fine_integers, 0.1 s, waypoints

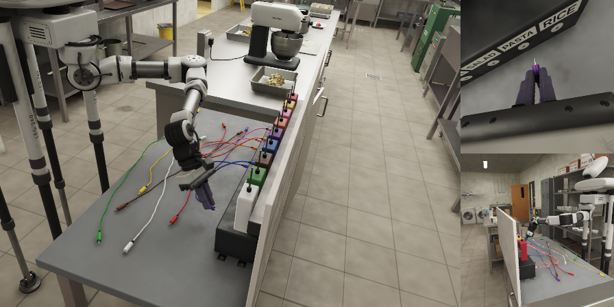R 766 -187 59, 48 -12 -87, -26 -96 -1, 10. Base. Camera 1002 -885 717, -22 81 -55, 95 31 9
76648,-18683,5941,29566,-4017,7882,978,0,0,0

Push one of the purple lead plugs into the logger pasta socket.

78007,-18731,4913,30339,-861,8119,0,37,45,-5
